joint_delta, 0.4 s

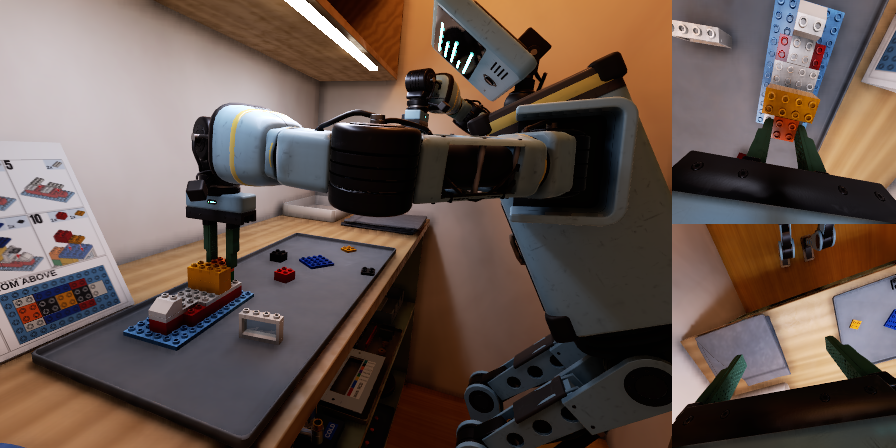R joints 151 46 -90 114 -59 102 -110, 400 -202 1125, -1 0 -100, 0 100 0, 110. L joints 113 61 -80 80 86 -95 -63, 552 459 918, 0 1 -100, 99 15 0, 31. Torso joints 388. Camera 115 890 1125, 43 -87 -22, -89 -46 6

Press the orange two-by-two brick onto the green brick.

R501500500499500501500500 L500501502502501498501515
